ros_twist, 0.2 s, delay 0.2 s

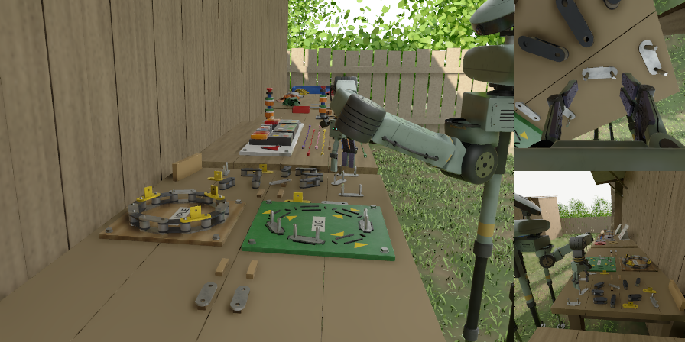R 544 -208 64, 0 1 -100, -59 -81 -1, 72. Base. Camera 641 1258 412, 12 -96 -25, -99 -12 0

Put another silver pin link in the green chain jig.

twist: {linear: {x: 0.000, y: 0.000, z: -0.003}, angular: {x: 0.00, y: 0.00, z: 0.00}}
gripper: {position: 0.072}
cmd_vel: {linear: {x: 0.000, y: 0.000}, angular: {z: 0.00}}
